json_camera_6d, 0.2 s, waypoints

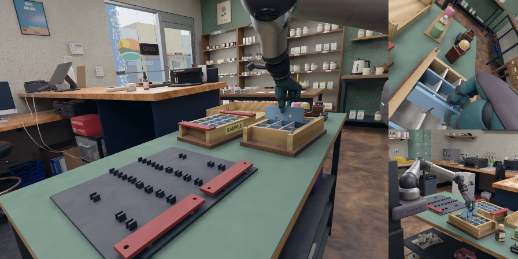R 342 -78 819, 8 96 26, 72 -24 65, 0, tips 15 39 124, 24 54 126, 6 54 125, -10 41 59, -20 38 56. Base. Camera 291, -8 -96 -26
{"arm": {"position": [0.342, -0.078, 0.819], "rotation": [-0.685, -0.137, 0.715, 0.724, -0.237, 0.648], "gripper": 0.000, "thumb": [0.015, 0.039, 0.124], "index": [0.024, 0.054, 0.126], "middle": [0.006, 0.054, 0.125], "ring": [-0.010, 0.041, 0.059], "little": [-0.020, 0.038, 0.056]}, "base": [0.000, 0.000, 0.000]}

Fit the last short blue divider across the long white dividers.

{"arm": {"position": [0.343, -0.064, 0.823], "rotation": [-0.677, -0.150, 0.721, 0.732, -0.242, 0.637], "gripper": 0.000, "thumb": [0.016, 0.050, 0.120], "index": [0.023, 0.048, 0.123], "middle": [0.005, 0.048, 0.122], "ring": [-0.010, 0.041, 0.058], "little": [-0.020, 0.038, 0.056]}, "base": [0.000, 0.000, 0.000]}
